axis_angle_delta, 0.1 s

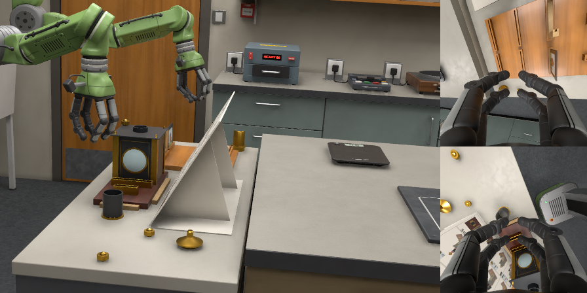R 458 -354 200, 0 0 -100, -91 42 0, 14, tips 18 -15 147, 18 15 147, -18 14 146, -18 -15 147. L 621 242 200, 28 -7 -96, -93 22 -29, 14, tips 19 15 147, 18 -15 146, -18 -15 146, -18 14 146. Base. Camera 863 -1706 543, -8 97 -25, 99 9 6

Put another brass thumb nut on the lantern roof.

right position: 0.0 0.0 -0.3; gripper: 1.4; thumb: 0.0 0.0 0.0; index: 0.0 0.0 0.0; middle: 0.0 0.0 0.0; ring: 0.0 0.0 0.0
left position: 0.0 0.0 -0.3; gripper: 1.4; middle: 0.0 0.0 0.0; ring: 0.0 0.1 0.0
